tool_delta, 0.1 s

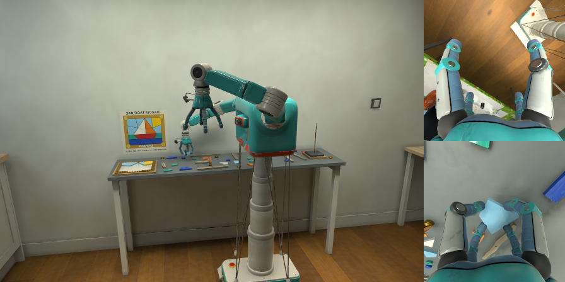R -204 670 2164, 2 100 1, 11 -1 99, 49, tips 0 -30 123, 30 0 123, 0 32 123, -29 0 123. L -40 254 1174, 0 100 0, -14 0 99, 126, tips 0 73 123, 73 0 123, 0 -73 123, -73 0 123. Base. Camera 738, -1 26 97, 100 2 0

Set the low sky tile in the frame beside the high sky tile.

R500500500500500500485t500511496i485503495m500483494r515503495 L499500500 B557500497
